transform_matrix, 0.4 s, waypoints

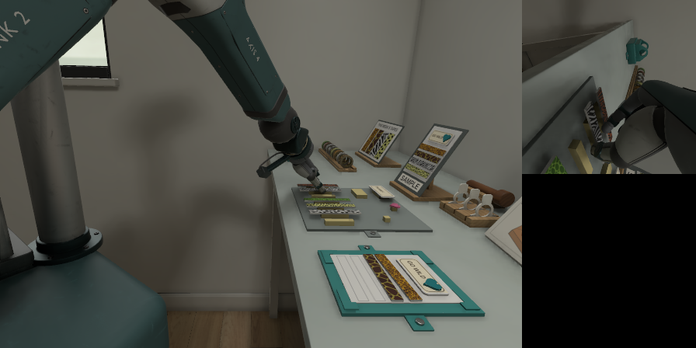R 62 685 880, 46 43 -78, -64 77 6, 8, tips 15 31 124, 15 63 126, 6 44 74. Base. Camera 361 48 1107, -58 77 -28, 80 61 2
matrix: -0.622 -0.635 0.457 0.062 -0.468 0.770 0.433 0.685 -0.627 0.055 -0.777 0.880; gripper: 0.008; thumb: 0.015 0.031 0.124; index: 0.015 0.063 0.126; middle: 0.006 0.044 0.074
base: 0.000 0.000 0.000

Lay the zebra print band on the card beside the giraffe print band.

matrix: -0.623 -0.637 0.454 0.062 -0.470 0.769 0.435 0.685 -0.626 0.057 -0.778 0.873; gripper: 0.000; thumb: 0.015 0.036 0.124; index: 0.015 0.058 0.126
base: 0.000 0.000 0.001
